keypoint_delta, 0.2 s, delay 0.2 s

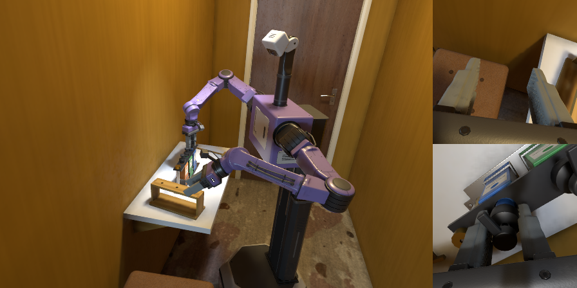R -109 719 1502, 0 100 0, -59 0 -81, 32. L -68 600 896, -79 62 3, 4 0 100, 56. Base. Camera 879, 2 43 90, 100 -5 0

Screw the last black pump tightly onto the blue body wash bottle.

R500509500494500492506500509 L500500500 B500500500
